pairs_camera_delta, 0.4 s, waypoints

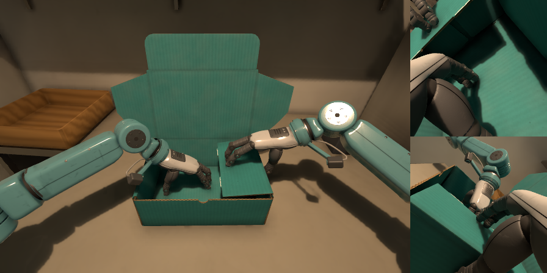R 107 79 495, -38 73 56, -92 -35 -17, 84, tips 15 -3 124, 21 96 125, 4 96 125. L -50 146 547, 3 80 60, -98 15 -16, 96, tips 15 12 122, 22 -106 124, 4 -105 126. Base. Head 0 36. Camera 452, 0 -81 -58

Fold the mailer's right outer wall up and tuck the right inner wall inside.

R: position x=-3 y=+3 z=+5 rotation rx=-0.6 ry=+4.8 rz=-6.7 grip=-3 thumb thumb_x=+1 thumb_y=+3 thumb_z=+1 index index_x=+0 index_y=+0 index_z=+0 middle middle_x=+0 middle_y=+0 middle_z=+0 | L: position x=-5 y=+16 z=+9 rotation rx=-1.4 ry=-1.0 rz=+1.4 grip=-8 thumb thumb_x=+1 thumb_y=-5 thumb_z=+1 index index_x=+0 index_y=+1 index_z=+0 middle middle_x=+0 middle_y=+11 middle_z=+2 | base forward=+0 left=+0 turn_left=+0.0 | head pan=+0.0 tilt=+0.1
